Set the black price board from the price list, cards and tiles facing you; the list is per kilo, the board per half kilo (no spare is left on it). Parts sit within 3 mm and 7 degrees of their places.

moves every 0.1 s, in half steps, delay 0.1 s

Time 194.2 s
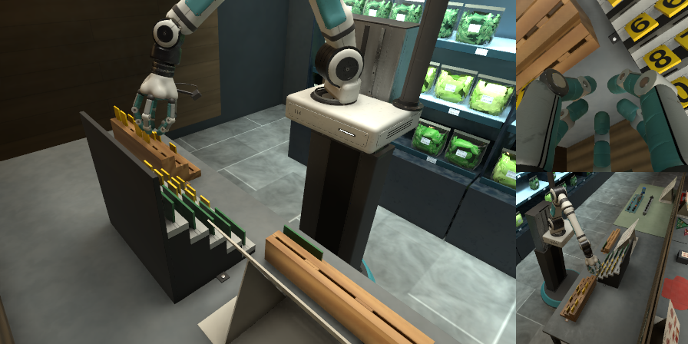C533 R429604467478595478431469435033t500477647i522493647m515520647r486520647l477493647e524485496

R482534602508502495500
R481536599506502494500
R479538599506500494500
R479540599506500494500
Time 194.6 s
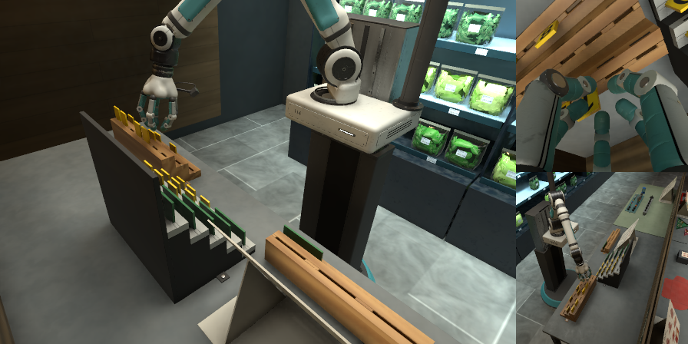C533 R425612489482597483429475434031t500477647i522493647m514519647r486519647l477493647e516489502

R478542596506500496500
R475544593506500496500
R473548586506502496500
R472548571505502498500
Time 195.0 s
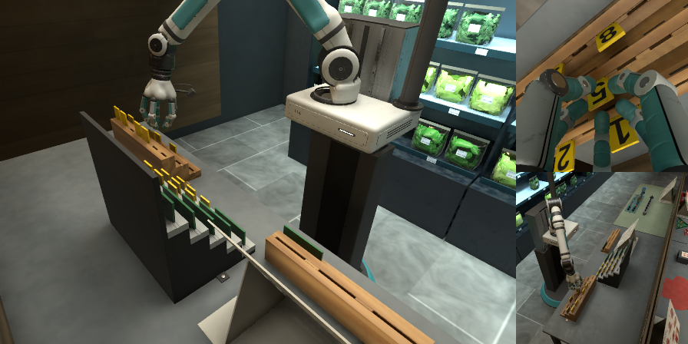C533 R419622510487598486428481433031t500477647i522493647m514519647r486519647l477493647e507497510

R474544554504500499500
R478536537504500499500
R484526522
R492512510
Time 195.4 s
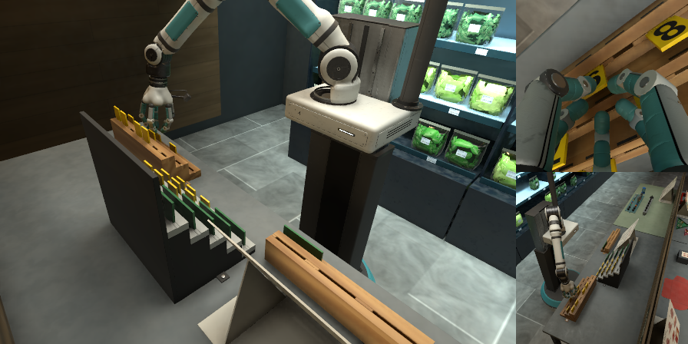C533 R413632523489599489428484433031t500477647i522493647m514519647r486519647l477493647e498506515

R499502502
hold
hold
hold
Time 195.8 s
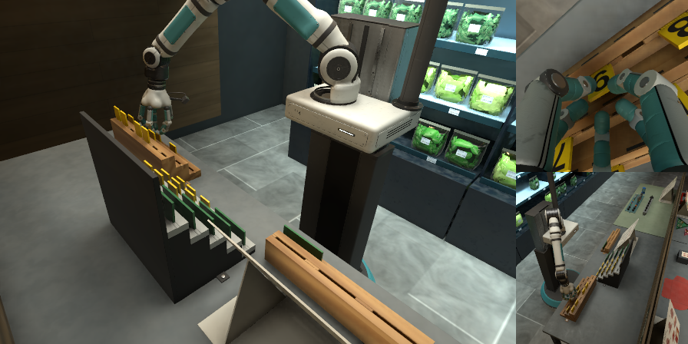C533 R412634524489599490427485433031t500477647i522493647m514519647r486519647l477493647e496507516

hold
R505498498
R506496496
hold
hold
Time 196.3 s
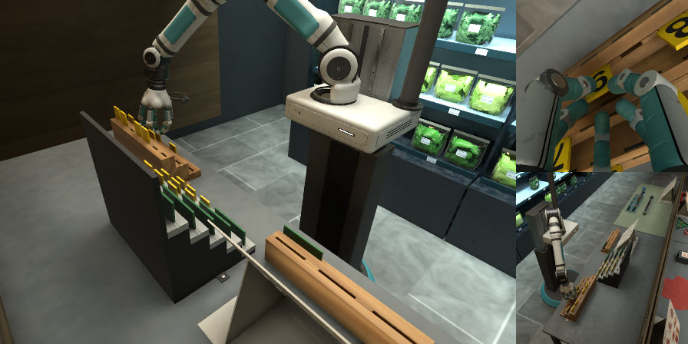C533 R412634523489599490427485433031t500477647i522493647m514519647r486519647l477493647e497507515

hold
R507500505501500498500
R512502509
R510508508501500498500
R506512502
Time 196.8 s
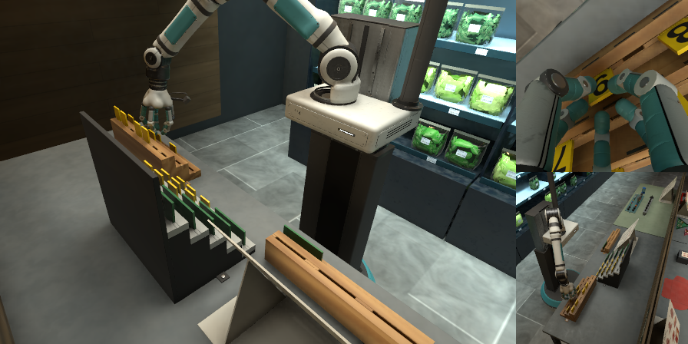C533 R413634524490599490427486433031t500477647i522493647m514519647r486519647l477493647e497507516

R503514499
R503514499t500503500i498501500m499498500r501498500l502501500
R502512501t500506500i495502500m497495500r503496500l505502500
R502506501i495502500r503496500l505502500
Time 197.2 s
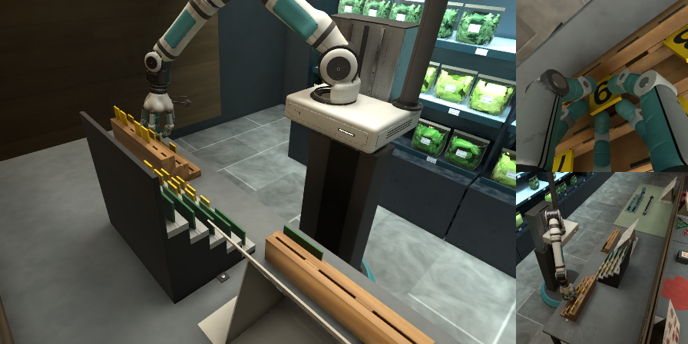C533 R414638525490599490427486433031t500477647i522493647m514519647r486519647l478493647e495509516

R503502499t500506500i494502500m496495500r503495500l505502500
Rt500506500i494502500m496495500r503495500l506502500
Rt500506500i494502500m496495500r503495500l506502500
Rt500506499i494502499m499499499r501499499l506502499
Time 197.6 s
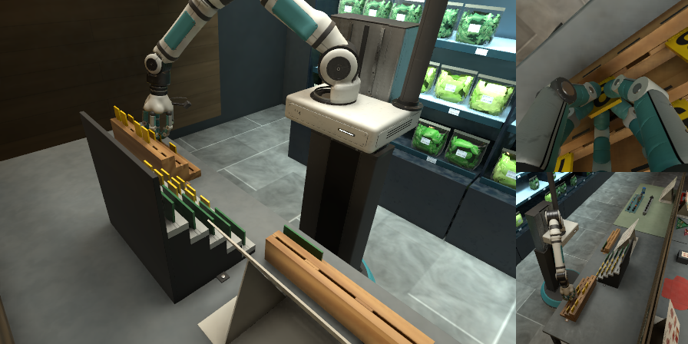C533 R413639525490599490427486433016t500486647i516495648m510514648r490514647l484495647e495509516

Rt500506499i493503499l507503499
Rt500506500i493503499l507503499
Rt500506500i493503499l507503499
R502496501i491503500m500498499l509503501
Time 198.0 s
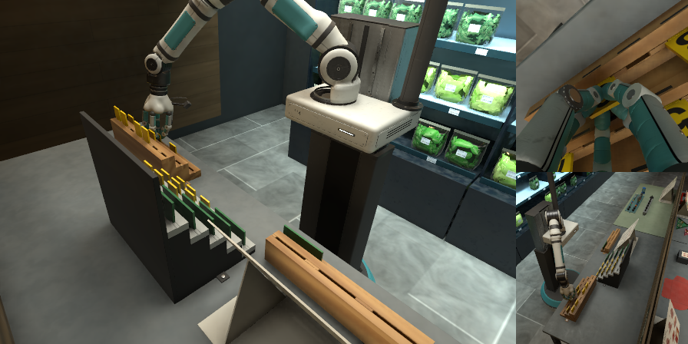C533 R413639525490599490427486433014t500491648i512496649m509515648r490515647l488496648e495509516

R502490501t500504497i491503498m498495497r502496498l509503498
R504482501t500505496i491502494m496493496r503494497l508502493
R504476499
R505470498r503494497l507502493
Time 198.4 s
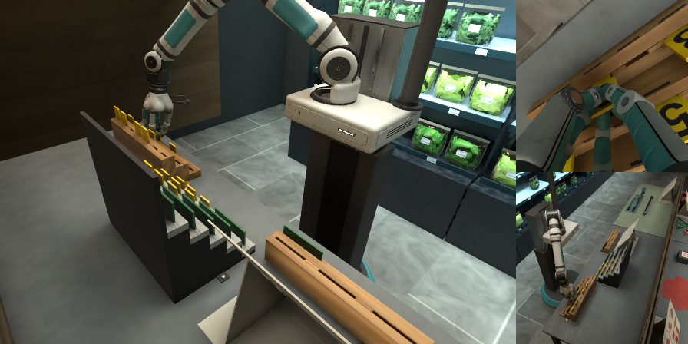C533 R414637525490599490427486433013t500492647i510497650m509515647r490515647l490497650e495509516

R517464495i493502494
R533456491i493503496l507502496
R544446478499500502500
R547438460i493503496
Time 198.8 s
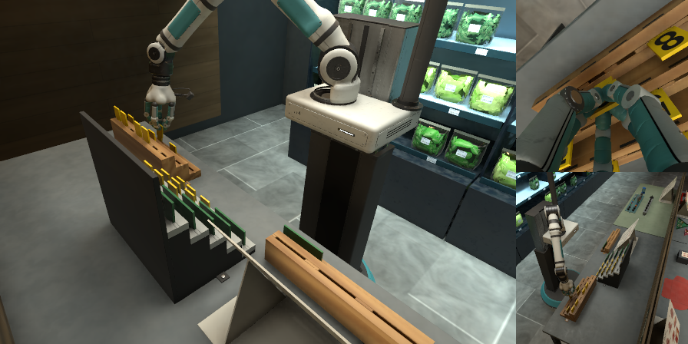C533 R418629523490599490427486433011t500493647i511497648m507514646r491514646l489497648e500503515

R544436444i494503496l506503496
R538436431497500501500t500503498
R531440422
R524444415497500501500
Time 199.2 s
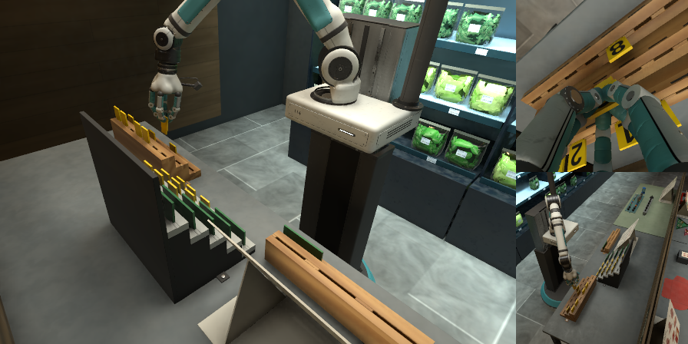C533 R426615510488599489427484433011t500493647i511497648m507514646r491514646l489497648e513492509

R520448411497500501500t500503498
R516452410497500501500l505503497
R513456407497500501500i495503497
R509458405495500502500
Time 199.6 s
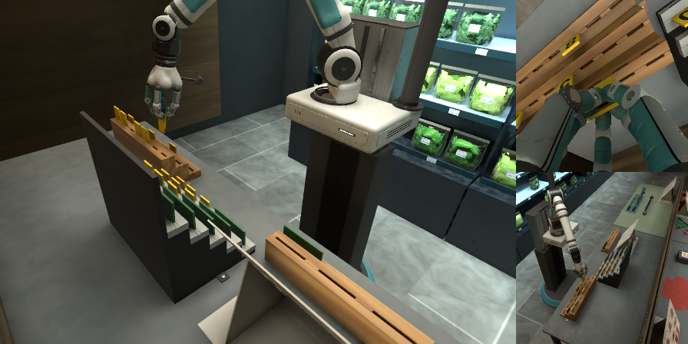C533 R430605490487598488427483433011t500492646i511497648m507514646r491514646l489497648e522486502

R507460405t500503498
R504462406497500503500
R503464403
R501468403497500501500i496504497l504503497
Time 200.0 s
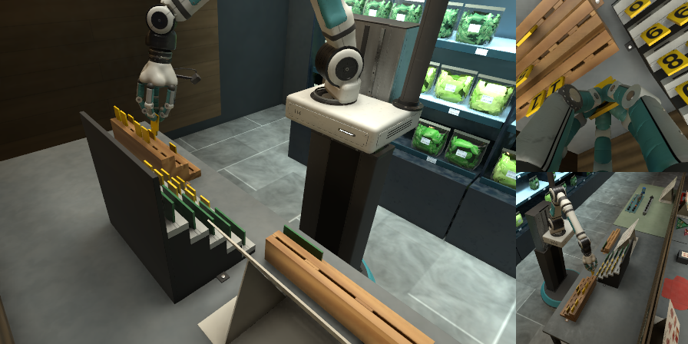C533 R431597472485598487428480434011t500492646i511497648m507514646r491514646l489497648e527484496

R500470402495500502500
R500472402
R498476401
R496480401497498503500i496504497l504504497
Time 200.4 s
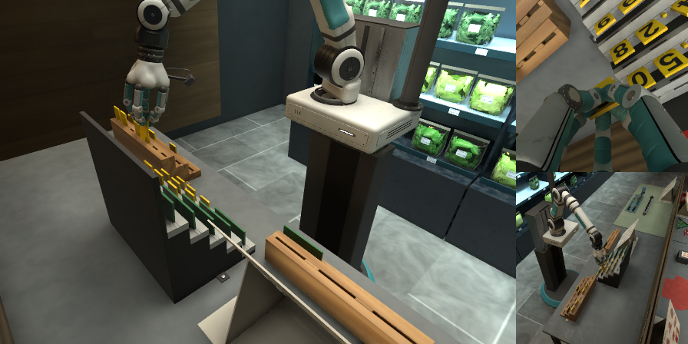C533 R431590447484598485428478434011t500492646i511497648m507514646r491514646l489497647e527485490

R495484402
R496488407
R496494418497500501500t500502498
R496502430i497504497
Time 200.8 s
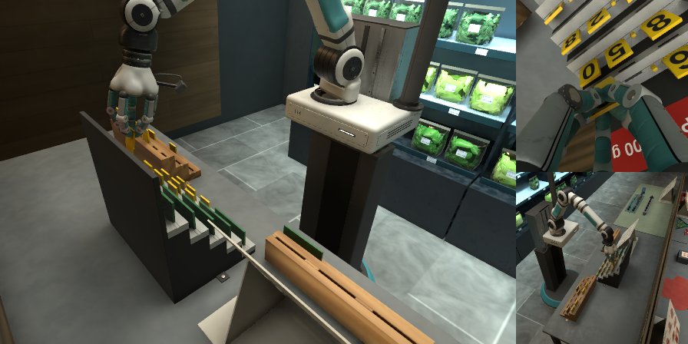C533 R429587425483597484429477434011t500492646i511497648m507514646r491514646l489497647e524488482

R497508450497500501500
R500510466
R501506485
hold
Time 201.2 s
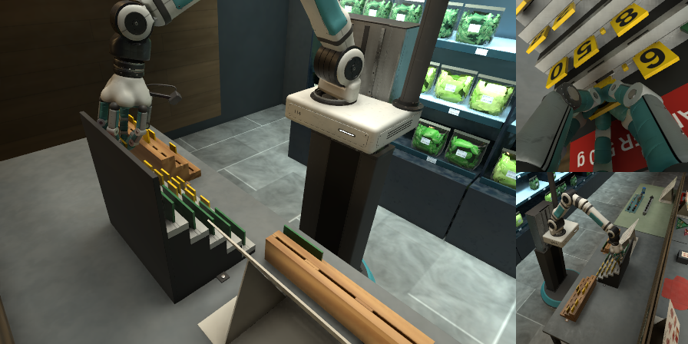C533 R429589415482597483429476434011t500492645i511497647m507514646r491514646l489497647e521492477

Rl503504498
R499498502
hold
hold
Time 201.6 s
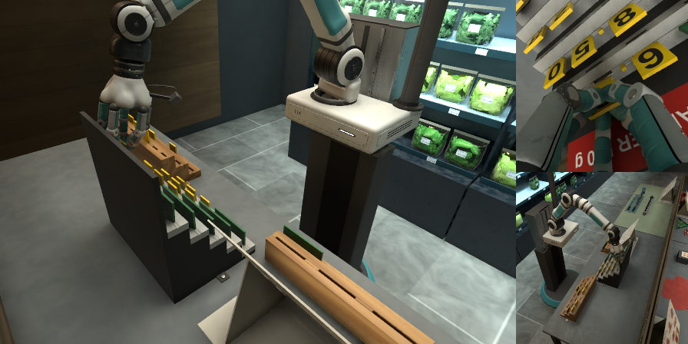C533 R429590415482597483429475434011t500492645i511497647m507514646r491514646l489497647e520492477

hold
R501504503498498499500
R501512503498496499500
R499514504498496499500i497505498
R499510502
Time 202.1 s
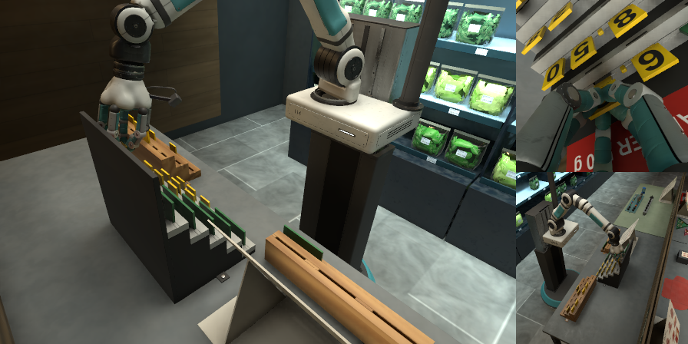C533 R429591415483597482429475434011t500492645i511497647m507514646r491514646l489497647e520492476

R500508500
R500508500
R498506499494500506500
R496506499489500513500
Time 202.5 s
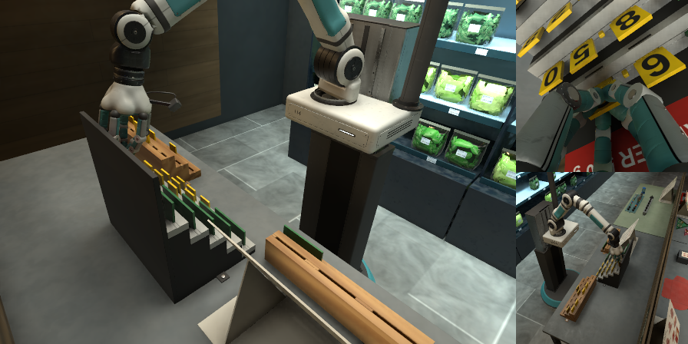C533 R428594415483597481430475433011t500492645i511497647m507514646r491514646l489497647e519493476

R498506499486500516500l502504498
R498508499486500514500i498505498
R496510499486500514500
R496510499486500514500t500502498l502505498
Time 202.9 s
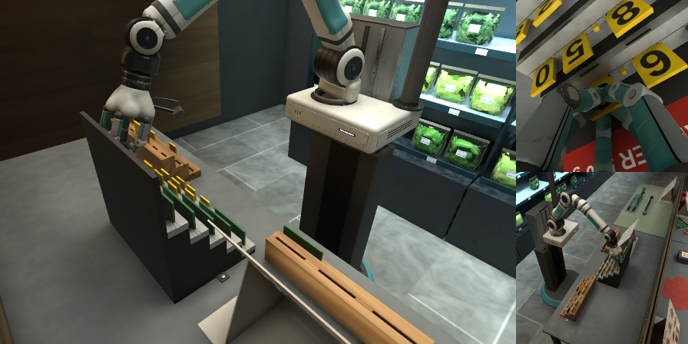C533 R428595414475593474433464436013t500492645i511497647m507515647r491515647l489497647e521491478

hold
R497500501
hold
hold
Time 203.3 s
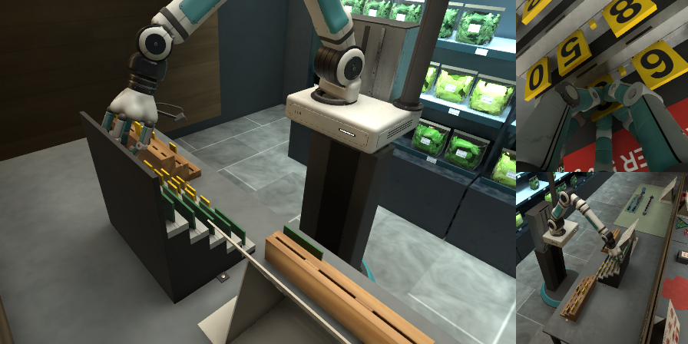C533 R427596413468589468436455438015t500491645i511497647m507517648r491517647l489496647e522490479

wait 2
Rl501506498
Rt500500499i500505499m499493497r501494497l499505499
Rt500492500i508502500m502497498r498497498l492503500
Rt500484501i515500501m505501499r496501499l485500501
Rt500484501i517499501m506502499r495502499l483500501
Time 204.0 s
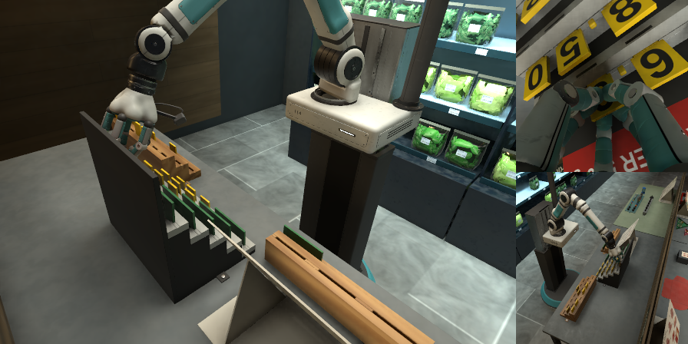C533 R427596413469589468436455438015t500491645i511496647m508517648r491517647l488496647e522490479

Ri514499501m506502500r495503500l485499502
R499498502499500502500t500497500i506498500r495503500l491499501
R499494502i500498500r496504501l498499500
R500486500t500501501i497499500l502499500
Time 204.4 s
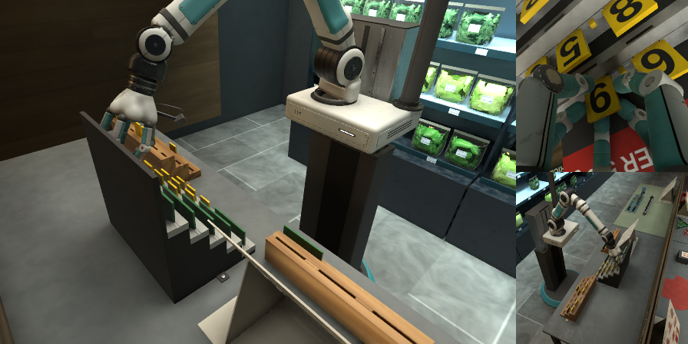C533 R427597413468589467436454438030t500474645i527495647m513518646r488517646l473494647e522490479

R500476500r498505502l504500500
R499468502i497500500
R503472516t500501500l503500499
R509486539501500498500i498499499m500502500r499506502
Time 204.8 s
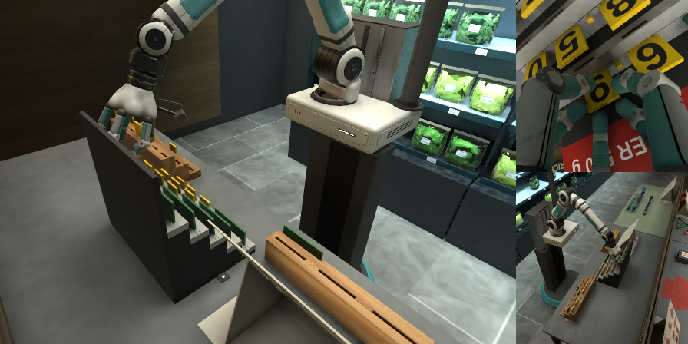C533 R427593413468589467436454439032t500475646i525494647m514518647r485517646l474494648e524489480

R515504565503500497500m500501500r500502501
R514520584504500495500m499500500r501499500l501499500
R512530596506500494500r502497499
R510538602507500492500t500501500i499499500l501499500
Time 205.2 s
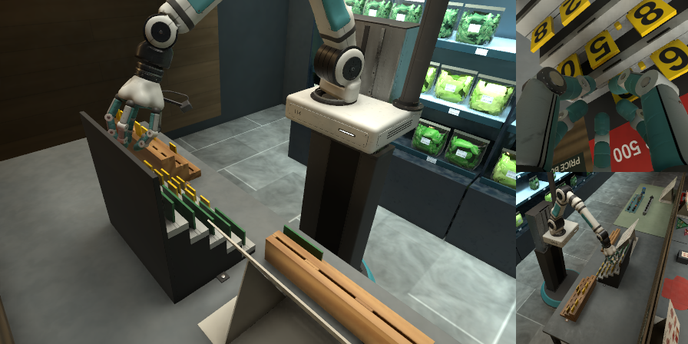C533 R429593425469590469435456438034t500476646i523493646m514520647r485521647l476493647e527486485

R509540603509502493500l501500500
R509542603509502493500
R510542602510502491500
R508544601510502491500
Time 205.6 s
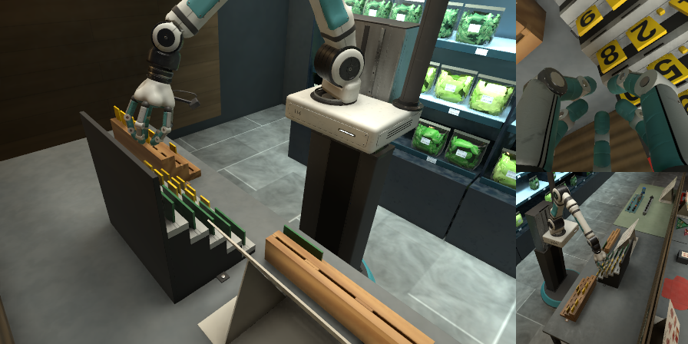C533 R431602448474593474433463436031t500477646i522492646m514519647r486519647l477493647e526485491

R506546600510500491500
R507546598510500491500
R507548598510502491500
R504548599509502493500
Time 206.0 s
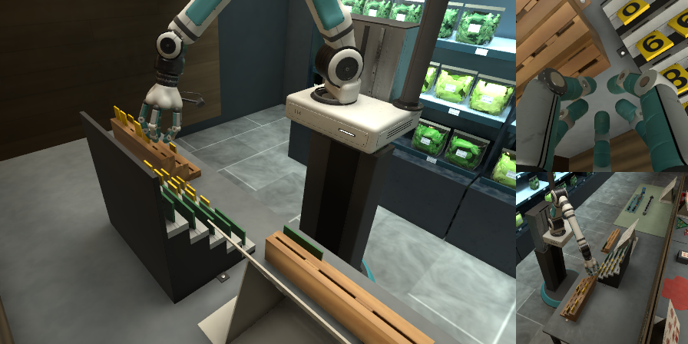C533 R432613469481596480430472434031t500477646i522492646m514519647r486519647l477493647e521487496

R502550599509502493500
R501550596509502493500
R500548587508500495500
R499542574506500496500
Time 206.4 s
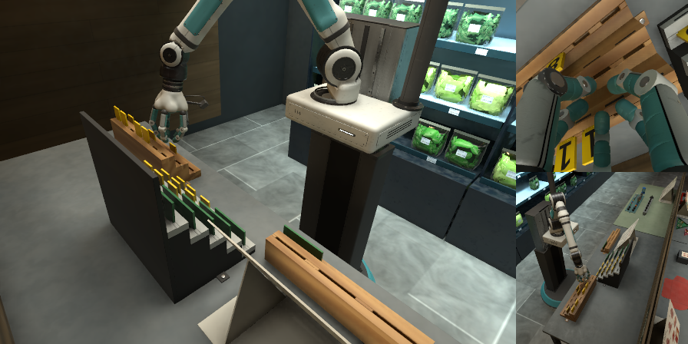C533 R433624491486598486428481434031t500477646i522492646m514519647r486519647l477493647e514491502

R495534556505500498500
R493528538
R494518521
hold
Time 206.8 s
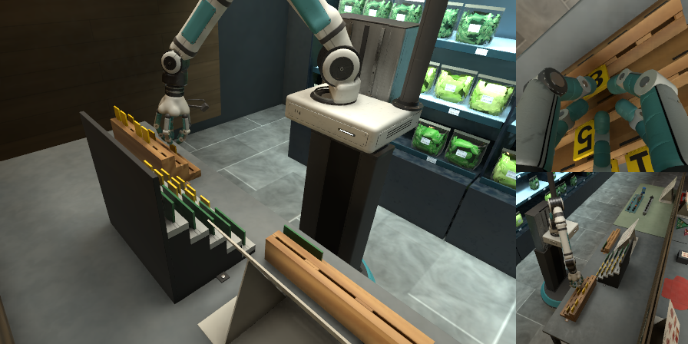C533 R432632504489599489428485433031t500477646i522492646m514519647r486519647l477493647e508495506

hold
hold
R503500499501502498500
R504508499
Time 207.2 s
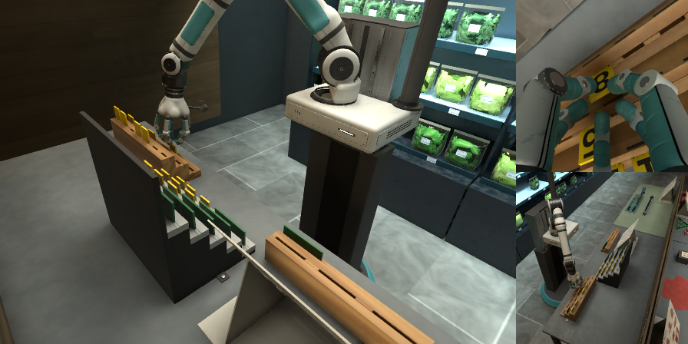C533 R431633505489599490427485433031t500477646i522492646m514519647r486519647l477493647e507496507

R506516500503500499500
R506520502
R502518501501500498500t500501500i499501500m499498500r501499500l502501500
R502512501t500504500i496502500m497496500r503496500l505502500
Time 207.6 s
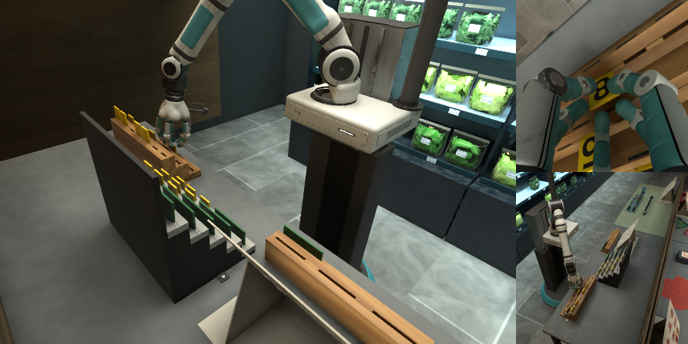C533 R432637505490599491427486433031t500477646i522492646m514519647r486519647l477493647e505498506

R502508501m497496500
Rt500504500i496502500m497495500r503496500l505501500
Rt500504501i495501500m497495500r503496500l505501500
Rt500504501i495501500m497495500r503496500l505501500
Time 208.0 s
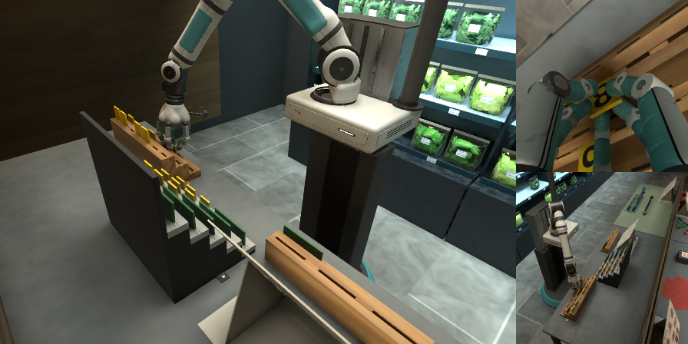C533 R432639505491599491427487433022t500481646i519494647m511515647r489516647l482494647e503499507

Rt500505500i495502500m498497500r503495500l506502500
Rt500506499i495502499m500500499r501499499l506503499
Rt500506500i494503500m500500499l506503499
Rt500505500i494503499l507503499
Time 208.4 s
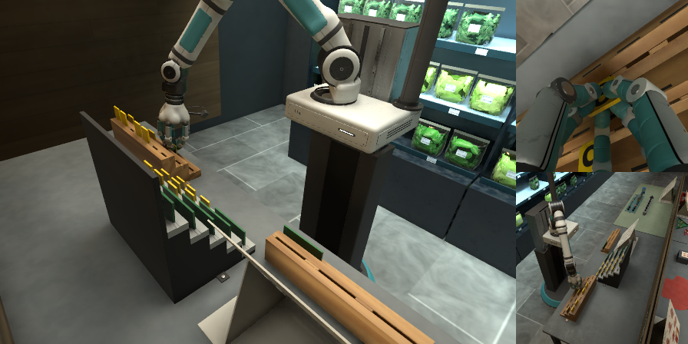C533 R432639505491599491427487433015t500486647i515494647m509513648r491513648l486494648e504499507

Rt500505500i494503499l507503499
R502492501t500506499i492503500l509503501
R502484501t500506499i491503501
R503476499t500504497i491503498m498495497r502495498l509503496
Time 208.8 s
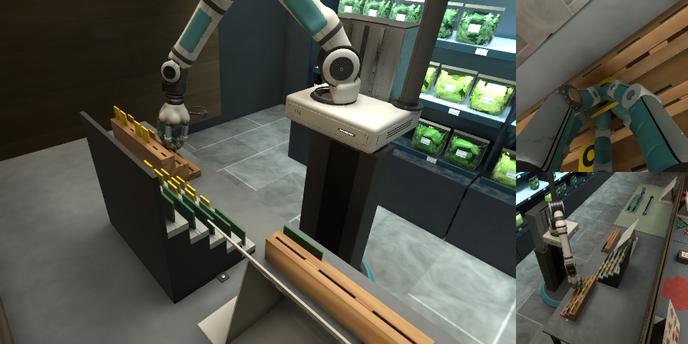C533 R432638505491599491427487433015t500490648i511496649m510515648r491515647l489497650e504499507

R505470498t500506496i493502493m496493497r503493497l510503492
R517460494i493502492l509503492
R529452485499500502500
R529440466t500504497i494502495m498494497l508503494
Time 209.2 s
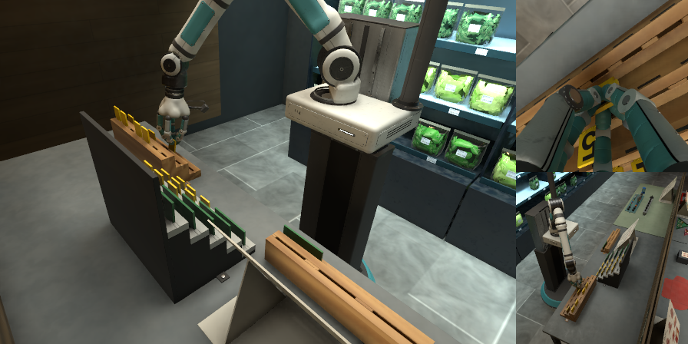C533 R433632504491599491427487433012t500491647i510497649m508514647r492514647l491497650e508495506

R525432448497500501500l508503495
R515428431497500501500
R506430419497500503500l507503495
R497434414i494503496
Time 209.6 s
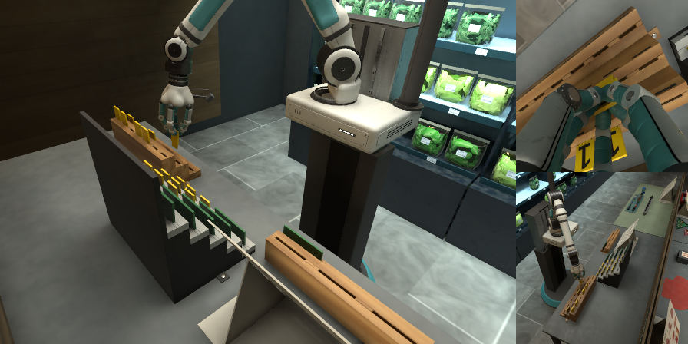C533 R438618493489599490427485434012t500491647i510497648m508514647r492514647l490497649e520487502

R490438411497500503500
R483440411495500502500i495503497l507504496
R483444411495500502500t500503498
R480448410
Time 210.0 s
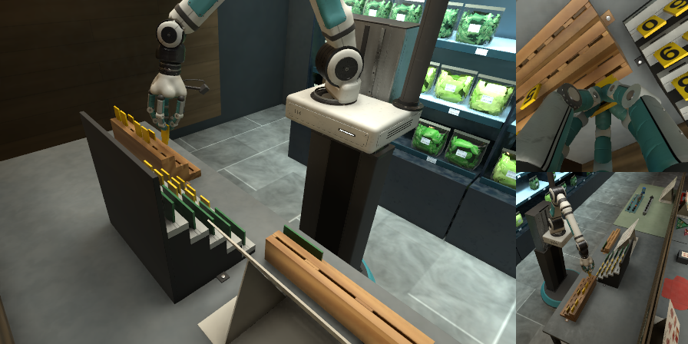C533 R436605474486598488427482434012t500491646i510497647m508514647r492514647l490497648e526485496

R477450406497498503500l506504496
R473454405494498504500i495503497
R473458405
R468464405497500503500i496503497
